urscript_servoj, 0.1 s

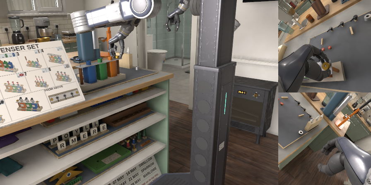R joints 92 70 -56 113 83 -91 -2, 388 -376 1146, 0 0 -100, 97 26 0, 34, tips 15 22 124, 24 72 126, 6 71 125, -10 40 66, -21 39 59. L joints 19 78 -92 106 43 -103 107, 459 52 1027, 0 -1 -100, -92 -40 0, 21, tips 15 -28 125, 24 -64 126, 7 -64 126, -10 -40 66, -21 -39 60. Torso joints 662. Base. Camera -580 916 1247, 67 -67 -32, -71 -70 -3
servoj([1.6075, 1.2159, -0.9857, 1.9750, 1.4562, -1.5834, -0.0422]) # right
rq_move(164) # right
set_thumb([0.015, 0.022, 0.124]) # right
set_index([0.024, 0.072, 0.126]) # right
set_middle([0.006, 0.071, 0.125]) # right
set_ring([-0.010, 0.040, 0.066]) # right
set_little([-0.021, 0.039, 0.059]) # right
servoj([0.3284, 1.3675, -1.6048, 1.8543, 0.7448, -1.8005, 1.8600]) # left
rq_move(200) # left
set_thumb([0.015, -0.028, 0.125]) # left
set_index([0.024, -0.064, 0.126]) # left
set_middle([0.007, -0.064, 0.126]) # left
set_ring([-0.010, -0.040, 0.066]) # left
set_little([-0.021, -0.039, 0.060]) # left
set_torso([0.662])
set_base([0.000, 0.000, 0.0000])

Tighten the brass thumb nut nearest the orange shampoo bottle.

servoj([1.6076, 1.2187, -0.9824, 1.9772, 1.4597, -1.5854, -0.0388]) # right
set_little([-0.021, 0.039, 0.058]) # right
servoj([0.2905, 1.3960, -1.6170, 1.8264, 0.7922, -1.8443, 1.9482]) # left
rq_move(241) # left
set_thumb([0.016, -0.036, 0.122]) # left
set_index([0.023, -0.060, 0.124]) # left
set_middle([0.006, -0.060, 0.124]) # left
set_ring([-0.010, -0.040, 0.065]) # left
set_little([-0.021, -0.039, 0.059]) # left
set_torso([0.661])
